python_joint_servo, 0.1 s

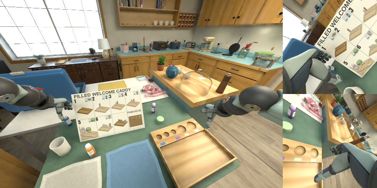R joints 163 63 39 118 78 2 -23, 450 -379 996, 0 0 -100, 92 -38 0, 81, tips 13 -10 103, 18 89 104, 3 90 105, -11 90 102. L joints 154 53 43 100 65 -10 -44, 518 345 1029, -2 0 -100, -100 -7 2, 65, tips 13 -1 105, 18 -77 106, 3 -79 105, -10 -78 102. Torso joints 634. Base. Head -5 34. Camera 141 -8 1386, 82 -7 -57, -9 -100 0
right.servo_j([2.846, 1.100, 0.673, 2.063, 1.365, 0.032, -0.405])
right.gripper.move(0.081)
right.move_thumb(0.013, -0.010, 0.103)
right.move_index(0.018, 0.089, 0.104)
right.move_middle(0.003, 0.090, 0.105)
right.move_ring(-0.011, 0.090, 0.102)
left.servo_j([2.681, 0.928, 0.750, 1.746, 1.138, -0.173, -0.769])
left.gripper.move(0.065)
left.move_thumb(0.013, -0.001, 0.105)
left.move_index(0.018, -0.077, 0.106)
left.move_middle(0.003, -0.079, 0.105)
left.move_ring(-0.010, -0.078, 0.102)
torso.move(0.634)
base.move(0.000, 0.000, 0.000)
head.move(-0.088, 0.599)

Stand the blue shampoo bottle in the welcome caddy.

right.servo_j([2.845, 1.099, 0.673, 2.062, 1.364, 0.032, -0.405])
left.servo_j([2.631, 0.929, 0.693, 1.566, 1.084, -0.206, -0.907])
left.gripper.move(0.050)
left.move_thumb(0.013, -0.012, 0.105)
left.move_index(0.018, -0.072, 0.106)
left.move_middle(0.003, -0.076, 0.105)
left.move_ring(-0.010, -0.073, 0.102)
